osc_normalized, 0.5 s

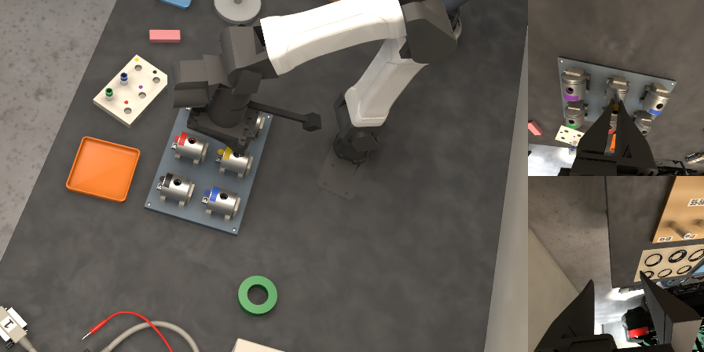R 352 -325 127, 37 19 -91, -30 95 8, 75. L 232 427 79, 7 2 -100, -12 99 1, 11. Camera 128 1020 1205, 4 -44 -89, -92 -37 14

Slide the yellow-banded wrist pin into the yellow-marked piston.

[0.000, 0.000, 0.000, 0.000, 0.000, 0.000, -1.00, 0.014, 0.013, -0.023, 0.044, -0.207, 0.006, 0.98]
